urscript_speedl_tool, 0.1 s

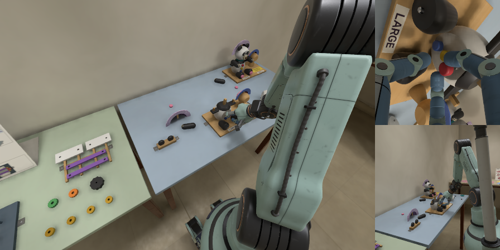R 238 595 523, -29 81 51, -41 -59 70, 20, tips 0 -18 145, 16 8 146, -16 9 146. Base. Head -31 52. Camera 675, 0 79 62, 100 0 0

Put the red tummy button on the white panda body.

speedl(in_tool([0.003, 0.020, 0.015, 0.00, 0.00, 0.00]), a=5)
rq_move(222)
set_thumb([0.000, 0.000, 0.000])
set_index([0.000, 0.000, 0.000])
set_middle([0.000, 0.000, 0.000])
set_base([0.000, 0.000, 0.00])
set_head([0.00, 0.00])
